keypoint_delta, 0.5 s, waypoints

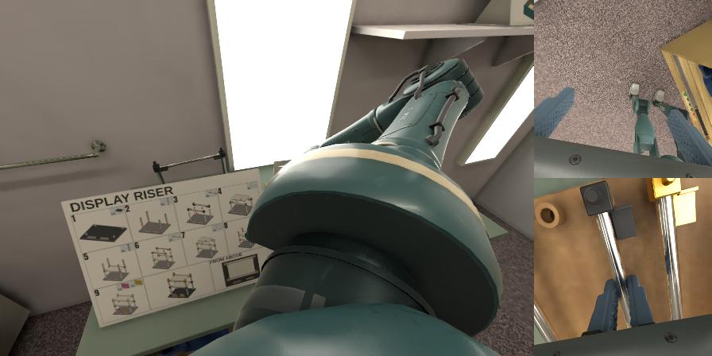R 134 533 501, 0 100 0, -19 0 98, 13. L -495 272 -222, 0 100 0, 44 0 90, 110. Base. Head -64 38. Camera 572, 0 62 78, 100 0 0

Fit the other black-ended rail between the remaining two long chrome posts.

R491357502498499510502500485 L500500500 B500500500
